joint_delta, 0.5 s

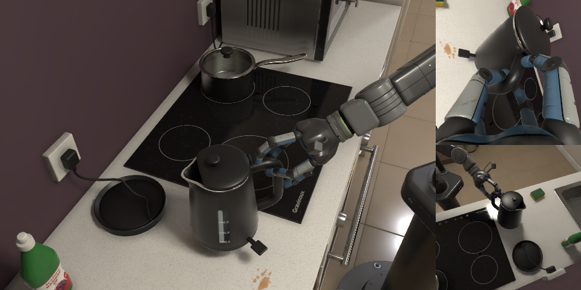R joints -52 -7 -47 114 130 -23 -40, 589 -37 211, 81 -18 -56, -18 -98 6, 0, tips 0 -7 145, 40 0 145, -1 6 146, -75 0 146. Camera 886 515 881, -23 -68 -69, -93 35 -4

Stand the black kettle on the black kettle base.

R567695565352442348776500t500527478i453501475m503458460r560502493
